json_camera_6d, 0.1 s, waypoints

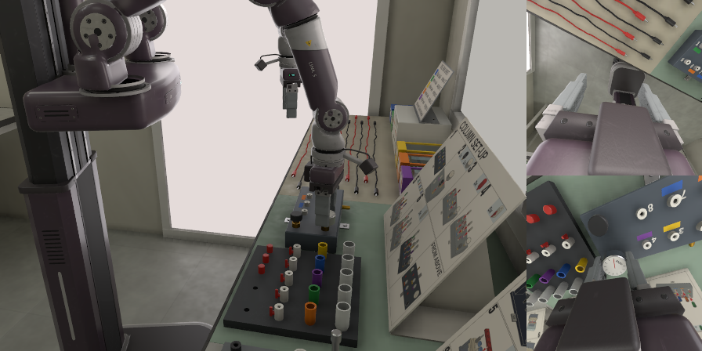R 134 86 944, 1 92 38, 38 -36 85, 40. L 77 -195 1289, 1 92 38, 6 38 -92, 94. Base. Camera 1297, -1 -92 -38
{"right": {"position": [0.134, 0.086, 0.944], "rotation": [-0.923, -0.137, 0.359, 0.384, -0.357, 0.852], "gripper": 0.040}, "left": {"position": [0.077, -0.195, 1.289], "rotation": [0.998, -0.027, 0.053, 0.060, 0.381, -0.923], "gripper": 0.094}, "base": [0.000, 0.000, 0.000]}

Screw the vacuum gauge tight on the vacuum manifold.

{"right": {"position": [0.133, 0.086, 0.943], "rotation": [-0.719, -0.258, 0.646, 0.695, -0.280, 0.662], "gripper": 0.037}, "left": {"position": [0.077, -0.194, 1.289], "rotation": [0.998, -0.028, 0.053, 0.060, 0.381, -0.923], "gripper": 0.094}, "base": [-0.001, 0.000, 0.000]}
